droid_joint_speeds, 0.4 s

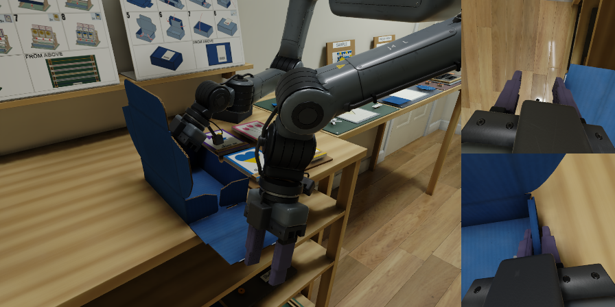R joints 3 3 -17 92 21 -53 -2, 579 -191 30, 67 -7 -74, -4 -100 6, 15. L joints 69 23 -98 64 -59 -25 124, 599 193 10, 26 12 -96, -4 -99 -13, 52. Torso joints 561. Base. Camera 913 476 423, -57 -69 -44, -78 62 3

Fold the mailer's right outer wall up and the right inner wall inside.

[-0.02, -0.03, 0.06, 0.00, -0.09, 0.00, 0.05, 0.90, 0.00, 0.01, 0.00, 0.02, 0.00, 0.00, 0.01, 0.45, -0.002, 0.000, 0.000, 0.000]
